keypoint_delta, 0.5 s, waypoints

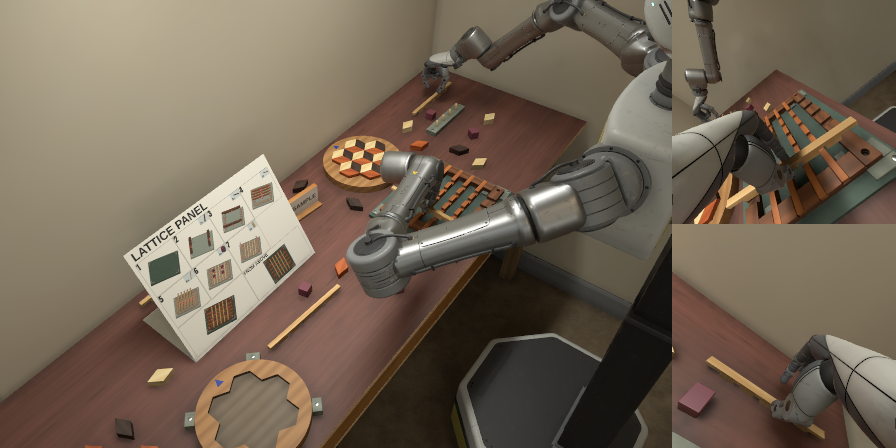R 311 1109 1736, -4 100 3, -79 -5 62, 15, tips 15 28 134, 17 73 135, 7 47 80, -11 44 71. L 222 1090 1131, 4 100 3, -67 5 -74, 0, tips 17 -42 133, 18 -63 135, 7 -48 68, -11 -47 60. Base. Camera 1966, -1 71 70, 100 2 0

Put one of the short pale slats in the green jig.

R501501499496499505503500499t501500500i500499501m500500500r500500499 L512521515500500501498500502t505460477i509542473m500500500r500500500 B500500500
